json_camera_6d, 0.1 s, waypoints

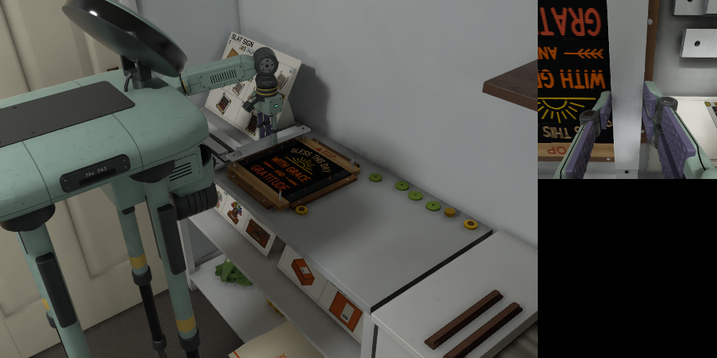R 2 -133 1612, 5 84 55, -58 -42 70, 35. Base. Camera 848, -5 -83 -55
{"arm": {"position": [0.002, -0.133, 1.612], "rotation": [-0.812, 0.352, -0.466, -0.582, -0.421, 0.696], "gripper": 0.035}, "base": [0.000, 0.000, 0.000]}

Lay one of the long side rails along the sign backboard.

{"arm": {"position": [0.003, -0.120, 1.620], "rotation": [-0.810, 0.352, -0.469, -0.585, -0.421, 0.694], "gripper": 0.028}, "base": [0.000, 0.000, 0.000]}
